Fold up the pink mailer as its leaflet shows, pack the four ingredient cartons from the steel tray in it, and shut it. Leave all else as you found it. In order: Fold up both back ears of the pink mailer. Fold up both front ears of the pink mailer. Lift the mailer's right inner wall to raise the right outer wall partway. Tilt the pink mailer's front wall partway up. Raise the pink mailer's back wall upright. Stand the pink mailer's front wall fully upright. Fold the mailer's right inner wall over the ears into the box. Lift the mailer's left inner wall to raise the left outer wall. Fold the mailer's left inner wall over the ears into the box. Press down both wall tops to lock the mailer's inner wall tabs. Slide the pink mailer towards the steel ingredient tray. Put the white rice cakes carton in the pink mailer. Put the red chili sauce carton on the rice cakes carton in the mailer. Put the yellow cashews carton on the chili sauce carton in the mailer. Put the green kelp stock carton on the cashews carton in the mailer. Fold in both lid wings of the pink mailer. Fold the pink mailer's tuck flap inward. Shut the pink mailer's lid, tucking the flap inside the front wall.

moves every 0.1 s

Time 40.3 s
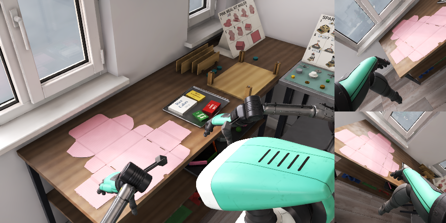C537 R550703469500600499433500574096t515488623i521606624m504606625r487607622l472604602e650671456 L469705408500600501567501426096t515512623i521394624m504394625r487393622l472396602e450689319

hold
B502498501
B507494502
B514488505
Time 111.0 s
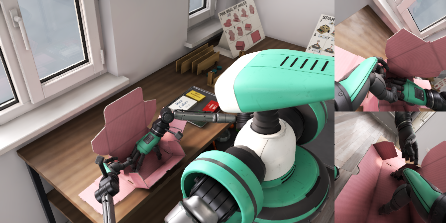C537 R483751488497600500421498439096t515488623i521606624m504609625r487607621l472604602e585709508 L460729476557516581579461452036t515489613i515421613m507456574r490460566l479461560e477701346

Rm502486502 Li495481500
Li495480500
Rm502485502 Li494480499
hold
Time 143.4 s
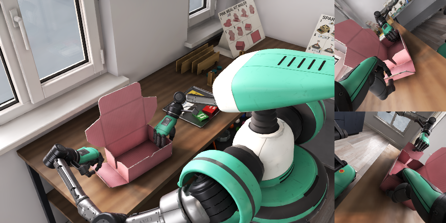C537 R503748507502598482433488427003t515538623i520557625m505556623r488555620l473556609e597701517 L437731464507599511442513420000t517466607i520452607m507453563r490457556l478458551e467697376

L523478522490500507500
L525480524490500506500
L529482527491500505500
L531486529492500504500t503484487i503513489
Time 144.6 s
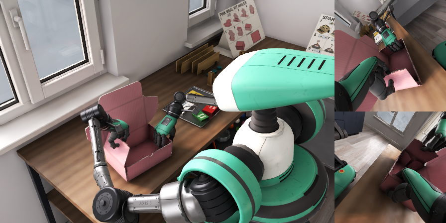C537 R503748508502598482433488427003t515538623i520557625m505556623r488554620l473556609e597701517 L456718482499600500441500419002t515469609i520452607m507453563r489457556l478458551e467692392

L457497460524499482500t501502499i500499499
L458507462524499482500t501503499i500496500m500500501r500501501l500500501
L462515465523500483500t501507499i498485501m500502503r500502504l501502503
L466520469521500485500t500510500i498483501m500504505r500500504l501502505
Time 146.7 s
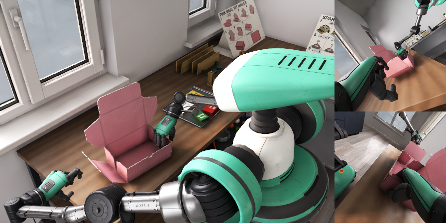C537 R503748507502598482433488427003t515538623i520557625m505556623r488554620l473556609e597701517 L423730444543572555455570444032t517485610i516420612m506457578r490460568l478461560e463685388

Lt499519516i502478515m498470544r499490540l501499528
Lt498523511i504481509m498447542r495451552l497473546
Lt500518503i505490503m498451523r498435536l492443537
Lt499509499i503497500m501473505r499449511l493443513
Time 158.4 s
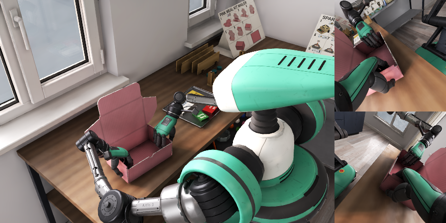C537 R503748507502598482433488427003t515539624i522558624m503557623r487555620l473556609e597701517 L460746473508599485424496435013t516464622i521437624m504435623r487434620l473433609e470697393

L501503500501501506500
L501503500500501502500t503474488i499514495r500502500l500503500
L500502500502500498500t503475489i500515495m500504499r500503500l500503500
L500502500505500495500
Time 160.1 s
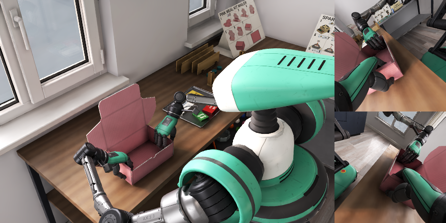C537 R504748507503598482434488426004t515537624i522556624m504556623r487555620l473556609e597701517 L463746468518598499431512429003t515458621i520440625m504440624r488439621l472439609e471703379

Rt499527487i498488495 L510501494t503478490m500505498l502502499
hold
L502501501
R499500499
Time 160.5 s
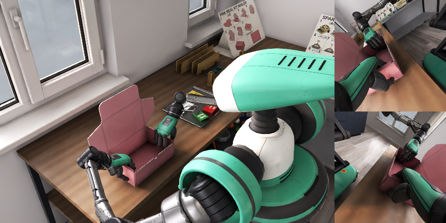C537 R504748507503598482434488425004t514537624i522556624m504556623r487556620l473557609e597701517 L465746466518598500434512426003t515459621i520441625m504440624r488439621l473439609e472704375

R499500499498501499500 L502501501498500498500
R498500500495500494500t501527488i499489496l500498499 L502500501494500494500
R496499501492499489500 L502500502490501491500
R496499501491499487500 L502499502489502490500r500502499l500501500
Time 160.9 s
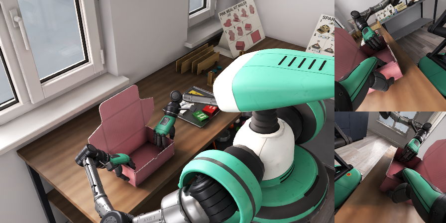C537 R504748507513596475434490425004t514536624i522555624m504556622r487555620l473556609e592701517 L465746466526596490434510426003t515459622i520440625m504440624r488440620l474440609e471703380

R496500500490499486500t502528487l500499500 L502500501488502489500
R498506498489499485500t502529487r501494497 L502505500487502487500
R500511497489500486500t503530487 L503510499488501487500
R501513497491501489500t506534483i498488494m500497499r500500501 Lt505474487i500515494r500501500
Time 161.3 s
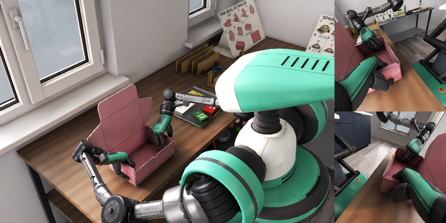C537 R504746507525591467435491425004t511534624i521554624m504554622r488553619l472556609e582698515 L466744466537590478433510426004t512461622i520442624m504441623r488441620l473441609e471700391

R501514498 L502514498494500494500m500503498
L502514498
Rr500498500
R500513499t508531486i501490496m501498500 Lt506476488i500513495m500502499
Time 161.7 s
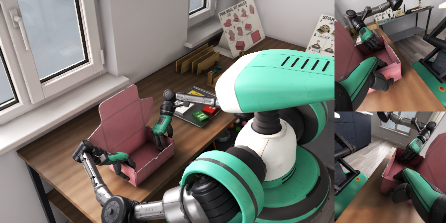C537 R504747507525592468435491424004t511535624i519554623m504554622r487554621l472556609e582699515 L466745466535591479433509427004t512460622i520442625m504441623r488441620l473441609e471700391

R500514499t507527489i501493497m501499500r500499500 L502513498t505480492i501510496m500501500r500500501
R500515498t506523491i501495498m501500500 L502514498t505484494i501508497m500499500r500499501
R500515498t506521492i500496498m500501500l501501500 L503515498t504486495i500507497
R500515498t506519494i500497499 L503515498493499492500t504488495i500506497m500499500r499500500l500499500
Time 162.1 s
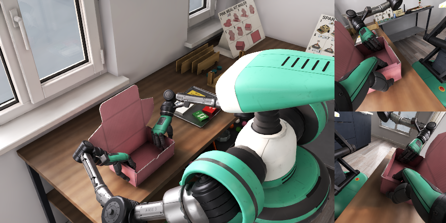C537 R504747507524592469435491424006t511533624i521554623m505555623r487554621l472556609e583699515 L467745466535591479433509427005t512461623i520441624m504440623r488441621l473441609e471700390

Rt505518494i500498499m500501501 Lt504489496i500505498
Rt505518494m500501501 Lt504489497i500504499m500499501
R501515499t505517495i500499500m500501501 Lt504490497
Rt504513497 Lt503492498i500503499m500499500
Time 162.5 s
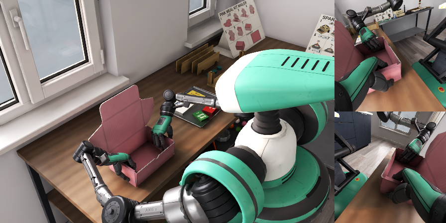C537 R504747506524592468435491424008t511532625i521554624m505556624r487554621l472556609e582699515 L467745466536591478433509427007t512462623i521442624m504439624r487441621l472440609e472700391

Rt501505499i500499500 Lt501497499i500501499m500500499
Rt500500499i500501500r500501500l500501500 Lt500500499i500499500r500499500
Rt500500499m500501500r500502500l500502500 Lt500501500i500498500m500499500r500498500l500498500
Rt501500500i500503500m500502500r500503500l500503500 Lt500501500i500498500m500498500r500497500l500497500
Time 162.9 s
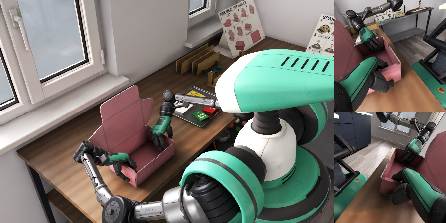C537 R504747506525591467435491425012t510529625i521555624m505557624r487555621l471558609e582699515 L467745466537590478433510427010t511465623i521440624m504439623r487439621l472439609e472700391

R502515500t501500500i500503500m500503500r500503500l501503500 Lt501501500i500498500
Rt502497499i500506500m500506500r500507500l501507500 Li500499500m500500501l501498500
Rt503498499i500506501r500508501l501508500 Lm500501500r500499500
Rt504500499i500506501m500504501r500507501
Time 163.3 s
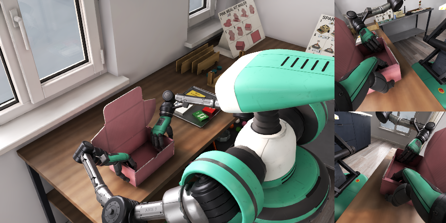C537 R504747506525591466435490425021t513526624i521561624m504563624r487563621l471565609e582699515 L467745466537590478433510426012t512466623i521439624m504438624r487437621l472436609e472700391

Rt503502500i500504501
hold
R502515501m500501501 L500515498t500499499
R502516500t501502500 L501516499
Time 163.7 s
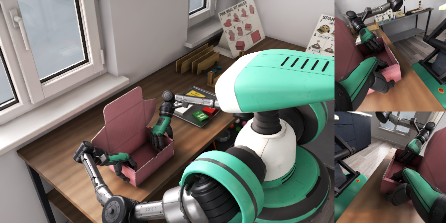C537 R504747506526591466434491425022t515527624i521564625m504564625r487565622l471567609e581699514 L467745467537590478433510427012t512466623i521439624m504439623r487437621l472436609e472700391

R502516500
Rt501503500
hold
Rt501504500 Lt500498500
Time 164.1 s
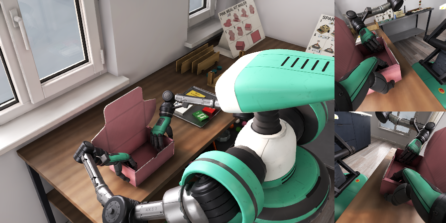C537 R503747506525591466434491425022t515527625i521564625m504565626r487565622l471567609e581699514 L467746467537590478433510426013t512467623i521439624m504439623r487437621l472436609e472700391

hold
Rt501504500 Lt500497500
Rt500505500
hold
R503516501t500505499 L500515497t500497499
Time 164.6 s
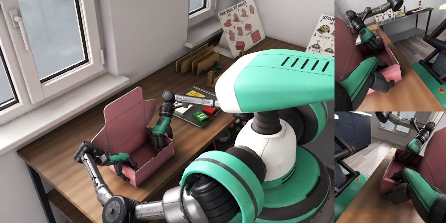C537 R504747506526591466435491425022t515528625i521564625m504565626r487565622l471567609e581699514 L467746467537590478433510426013t512467623i521439624m504439623r487437621l472436609e472700391

R504517502 L499517495
R505518503t501505498 L498518493t500497499
R505518503
hold
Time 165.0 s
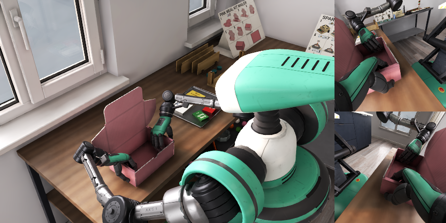C537 R504747506526591467435491424021t515529624i521564625m504565626r487565622l471567609e581699514 L467746466536591478432510427011t512465623i521439624m504439623r487437621l471436609e472700391

R505518502 Lt499498500
R504518501t500504499 L500517496
R501518497 L503517499
R499518495 L505517502
hold
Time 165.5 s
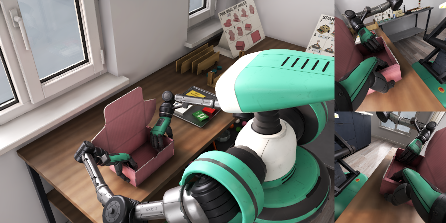C537 R503748505526591467435491425022t515527624i521564625m504565626r487565622l471567609e581699514 L468746467536591478432509427013t512466623i521439624m504439623r487437621l471436609e472701392

R501517497t500507499
Rt500508499 Lt500494498
Rt500509498 Lt500493498
R502515499495500493500t500504499i500497500m500495499r500495500l501496500 L501512498t500498498i500496500m500496500r500495500l501495500e500499505
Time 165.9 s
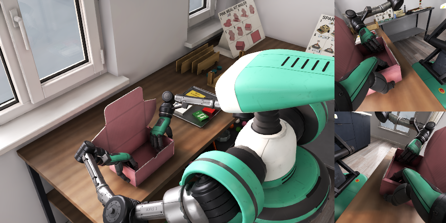C537 R503748505525591467434491425024t515525625i521564625m504565626r487565622l471567609e581699514 L468746467537590478433509426016t512469624i521439624m504438623r487437621l471436609e472701392

R503510501499500496500t500503499m500494499 L500502496t502500499i500495501m500495501l501493500e498497502
R504504504502500498500t500502500i500496501m500495500r500495500l502496500 L498488495495499495500t503500500l501495500
R505497506504500500500t499501500i500496500m500496500r500495500l502496500 L498469495498498499500t504501501i500498501r500499501
R505493505504500501500i500495500m500496500r500495500l501496500 L498452497502496504500t502503501i500499500m500499501
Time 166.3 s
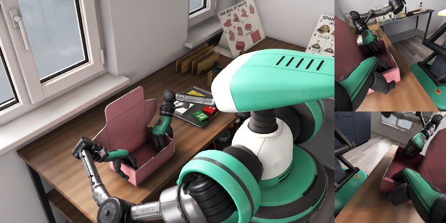C537 R504747508524594474435496424016t515527624i521559625m504558625r487558622l472561609e585700516 L467738466537590477434508425021t515470624i521434625m504434624r487432621l472430609e470699388

Ri500494500m500495500r500495500l500496500 L499441498504494507500t501504501i500499500m500499501
R501498500500500499500i500495500m500495500r500495500l500496500 L494445497503490507500
Ri500494500m500495500r500495500l500496500 L480460493502483503500
Rt501509498i500496498m500499499l500495500 L468475490501476498500e494490474
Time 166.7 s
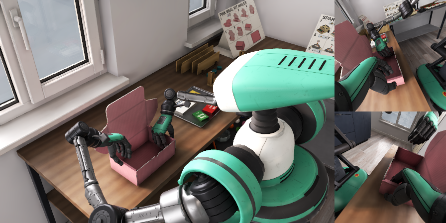C537 R505746508524594475435497424010t515527624i521552626m504552625r487552622l472555609e586699516 L462717464533593488449507414025t515473624i521433625m504433625r487432622l472430609e466694379

Rt502521495i499490496m500496498 L463482489500473496500e495491473
R497500502t503532488i499486493m500493496r500496500l501495500 L464483489500473495500
R488501509500501500500t504534485i499482491m500491495r501494497 L465484489500473495500
R480501515i498480490m501490495r502492496l501497500 L467485491500473495500
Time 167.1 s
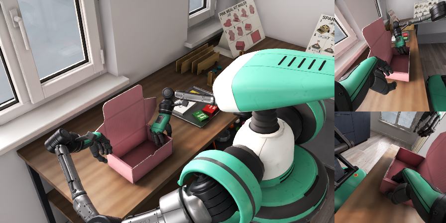C537 R501746510524594475435496424003t516533624i521552625m504551624r487550622l472550609e583698516 L447710461542591503487509401025t515473624i521433625m504433625r487432622l472430609e464691369

R476501517500502500500r502492496 L472489494501474494500
R480501514r501495498 L479493496502475493500
R489500508t502532485r500497498l500499500 L484494498503475491500
R497500502 L487495500503475491500
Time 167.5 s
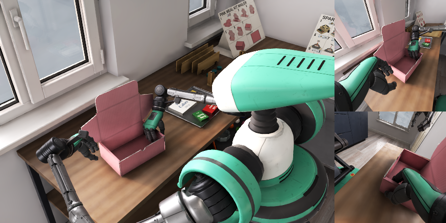C537 R495746515524594474434496425003t516533624i520552625m506551624r488548621l473549609e572694513 L439706460547586519519511403025t515473624i521433625m504433625r487432622l472430609e465691361

L489495501503475491500
L489495501503475490500
L489496501503475490500
L489496501503475490500e505494480
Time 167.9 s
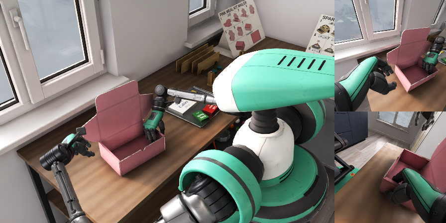C537 R495746515524594475434496425003t516533624i520552625m506551624r487549621l473548609e572694514 L434704461548578540554510416025t515473624i521433625m504433625r487432622l472430609e468691353

L489496501503475490500
L489495501503474491500
L490496501503474491500
Rt501532485r501497499l500499500 L492495501503478492500
